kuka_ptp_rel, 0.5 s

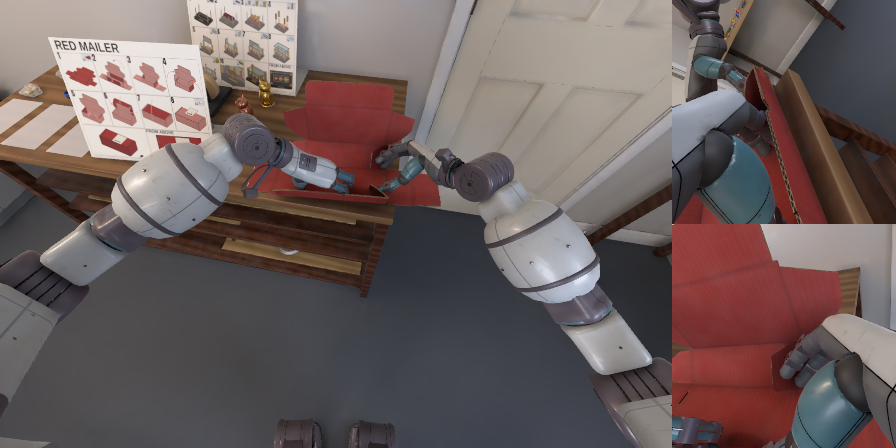R joints 45 38 -23 113 51 -51 53, 713 -111 826, 6 74 -67, 100 -8 0, 79, tips 20 9 153, 30 108 154, 6 109 154. L joints 68 41 -49 110 70 -59 -54, 682 51 800, 40 -8 -91, 10 99 -4, 102, tips 15 2 153, 28 -122 155, 6 -119 154. Torso joints 408. Base. Camera 212 2 1346, 54 2 -84, 3 -100 0

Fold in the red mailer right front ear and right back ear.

R: PTP_REL {A1 1.64, A2 -1.86, A3 -1.94, A4 0.88, A5 -5.03, A6 -3.87, A7 2.39}
R: GRIP(80.4)
L: GRIP(102.8)
